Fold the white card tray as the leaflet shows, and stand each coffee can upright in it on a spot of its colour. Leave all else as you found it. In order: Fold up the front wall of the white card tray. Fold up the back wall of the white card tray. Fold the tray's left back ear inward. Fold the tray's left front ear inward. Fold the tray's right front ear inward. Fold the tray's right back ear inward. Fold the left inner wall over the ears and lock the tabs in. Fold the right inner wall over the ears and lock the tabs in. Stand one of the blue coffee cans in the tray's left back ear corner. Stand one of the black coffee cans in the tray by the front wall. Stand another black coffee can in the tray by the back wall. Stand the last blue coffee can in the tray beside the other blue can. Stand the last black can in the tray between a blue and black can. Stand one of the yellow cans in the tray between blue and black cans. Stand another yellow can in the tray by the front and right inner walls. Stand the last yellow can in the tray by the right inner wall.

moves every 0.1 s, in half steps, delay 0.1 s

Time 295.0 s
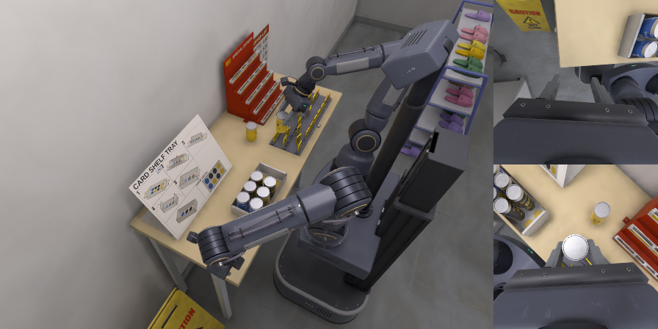C551 R535717475453587483465500594045e639649490 L491724344514597522553474580060e556648353

R482498392500488500500
R482498392500488500500
R481498393498488501500
R481498393498488501500
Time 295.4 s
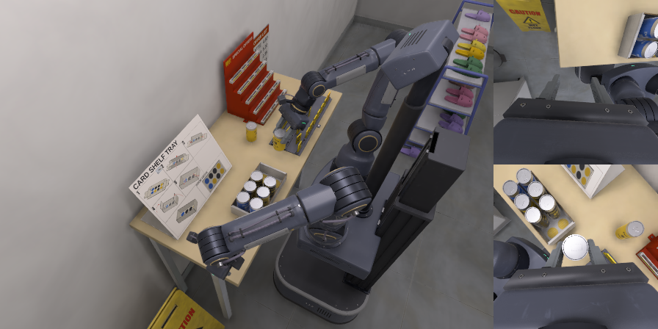C551 R531717452455587479457500590045e628648492 L491724344514597522553474580060e556648353

R484498398498490501500
R487496411498490501500
R489496430498492501500
R495498461
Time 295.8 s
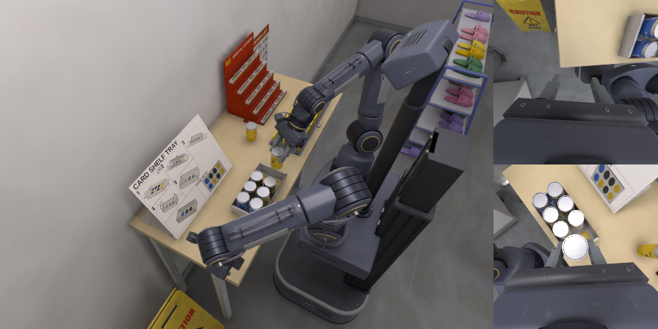C551 R527717432456587476451500587045e615646490 L491724344514597522553474580060e556648353

R500498487
hold
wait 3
R502498503
hold
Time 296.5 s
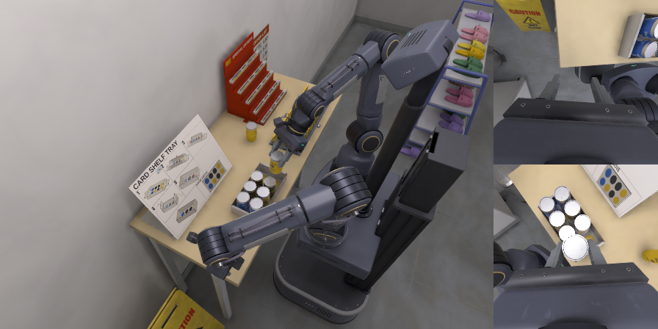C551 R527717431456586475451500587045e614646490 L491724344514597522553474580060e556648353

R502500503
hold
hold
hold
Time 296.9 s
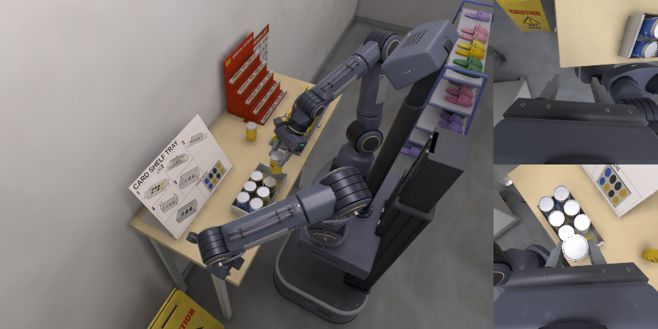C551 R527717431456586475451500587045e614646490 L491724344514597522553474580060e556648353

R503524500
R503552500
R504570502
R504574502
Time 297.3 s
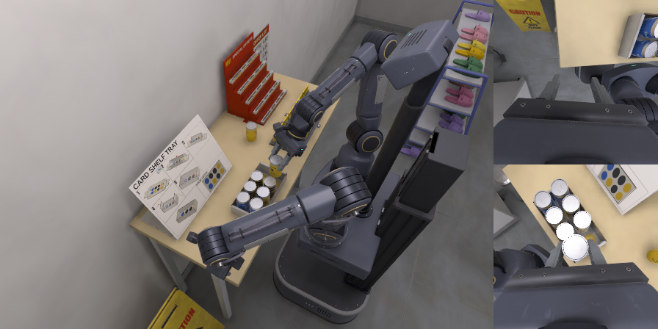C551 R527727431456586475451500587045e610646490 L491724344514597522553474580060e556648353

R504562502
R503546500
R503532500
R503522500500500500510
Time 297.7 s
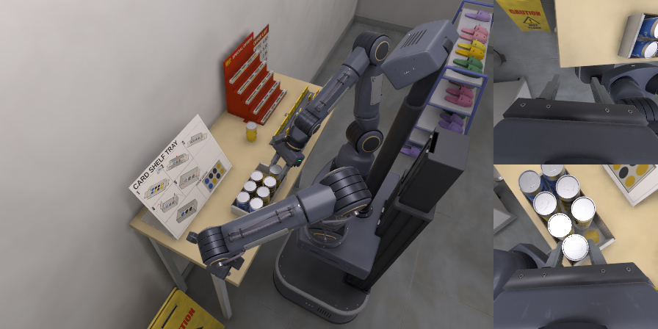C551 R527740431456586475451500587045e604646488 L491724344514597522553474580060e556648353

R503508500500500500508
hold
hold
hold
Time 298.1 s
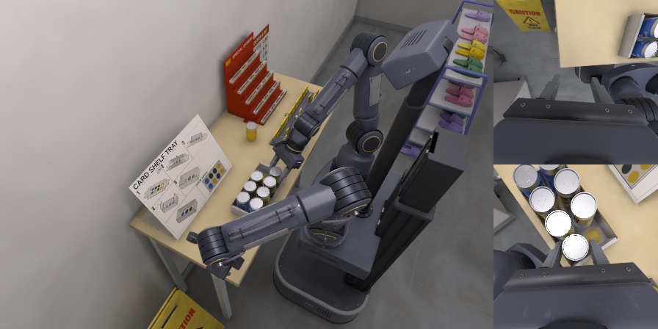C551 R527740431456587475451500587053e604646487 L491724344514597522553474580060e556648353

hold
R501494502
R502468503
R501442507502500499507
R491444535504504492500
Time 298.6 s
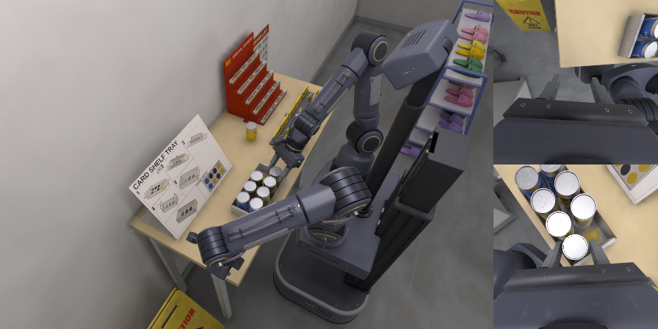C551 R527734432457587476451500587053e607646489 L491724344514597522553474580060e556648353

R481460563506508485500
R472482588508510481500
R470496599508512478500
R470502604509512475500
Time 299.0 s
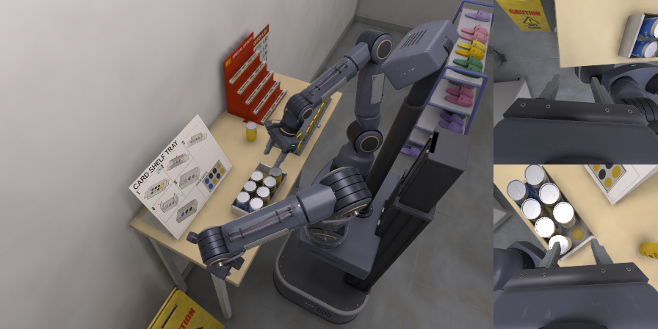C551 R523729446466592482456501590060e606647492 L491724344514597522553474580060e556648353

R468502606510512477500
R470502604510514477500
R471500603512514476500
R468500603512512476500
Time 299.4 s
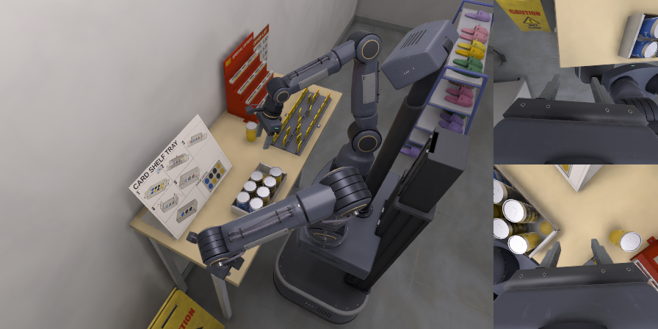C551 R515729472484598492466502594060e597650495 L491724344514597522553474580060e556648353

R468502603510512477500
R476500587508510481500
R483498566507508487500
R493498536505506494500
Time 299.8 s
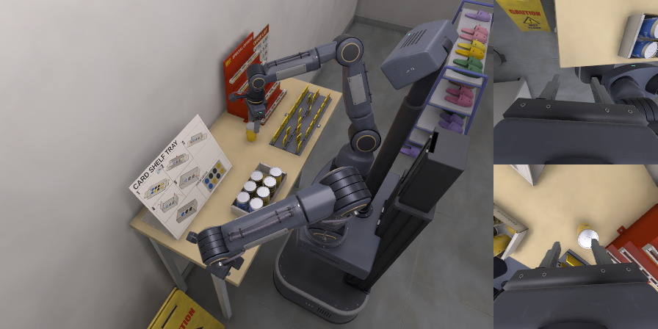C551 R508729491499600499474501596060e586655498 L491724344514597522553474580060e556648353

R499500511
hold
hold
hold
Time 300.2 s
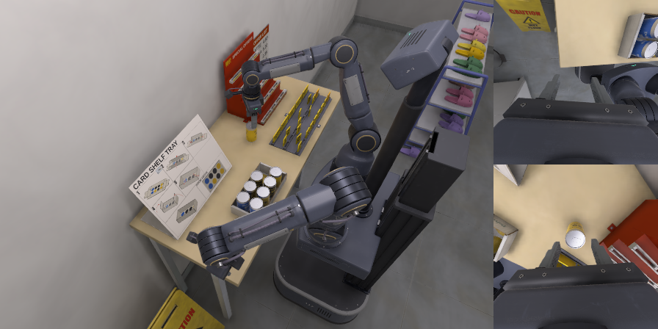C551 R508729492500600500475500597060e585655498 L491724344514597522553474580060e556648353

hold
hold
R502498499
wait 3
R503522500
R502544499
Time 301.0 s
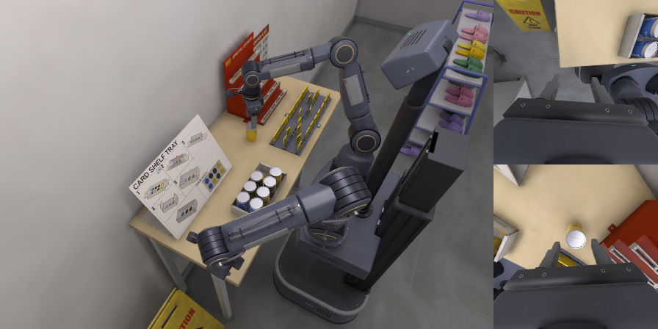C551 R508731492500600500475500597060e585655498 L491724344514597522553474580060e556648353

R502552499
R502546499
R503528500
hold
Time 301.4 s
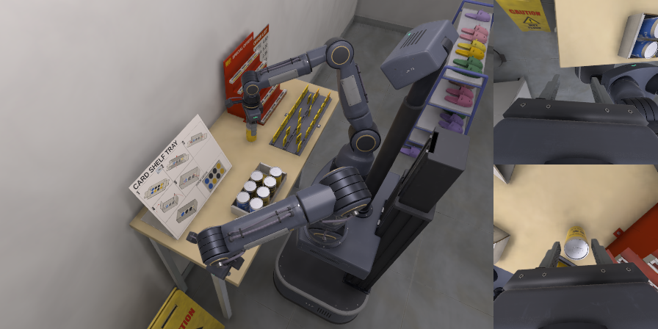C551 R508741492500600500475500597060e582657499 L491724344514597522553474580060e556648353

R503498500500500500500
R503498500500500500460
R503498500500500500460
R503498500500500500460
R502498499500500500460
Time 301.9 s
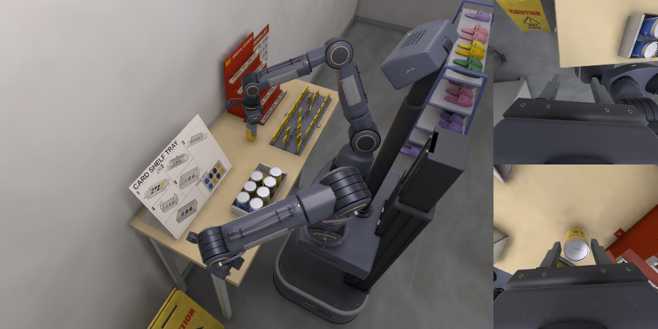C551 R508741492500600500475500597045e582657499 L491724344514597522553474580060e556648353

R502500499500500500460
R501500502500500500490
R501494502500500500490
R503472500500500500490
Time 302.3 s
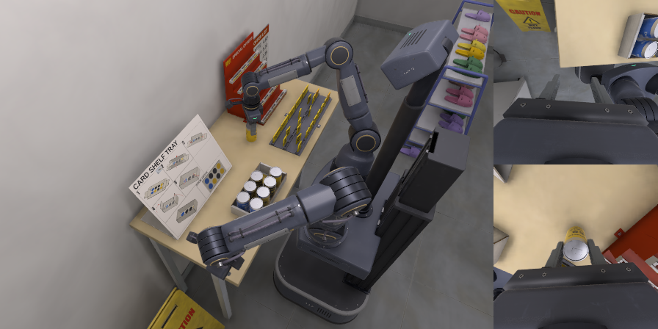C551 R508740492500600500475500597045e582657499 L491724344514597522553474580060e556648353

R505446496
R505440481
R508446458
R513460432
